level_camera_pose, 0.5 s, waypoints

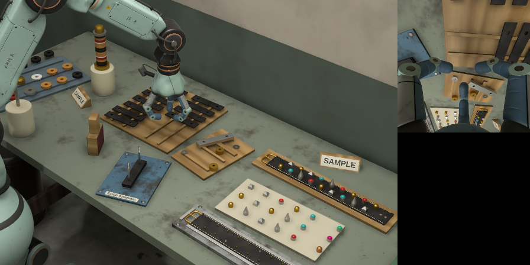R -61 1047 1537, -1 100 -1, 91 1 42, 41, tips 0 -29 132, 25 14 132, -24 14 132. Base. Camera 1133, 1 58 81, 100 -2 0
R485762634499600499591501542041t500500500i500500500m500500500 B500500500

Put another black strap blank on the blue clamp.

R494771655499600500565501576042
